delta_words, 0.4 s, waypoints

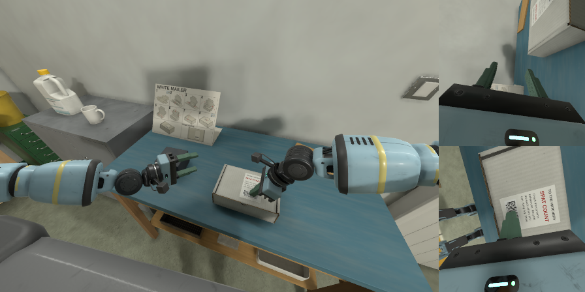R 123 469 285, -40 91 13, 34 1 94, 0. L -95 402 369, 84 17 52, -14 99 -10, 60. Base. Camera 563, 0 66 75, 100 0 0

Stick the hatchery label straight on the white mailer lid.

R down 12 tipaway 0 open 1 L away 1 tipaway 0 B500500500
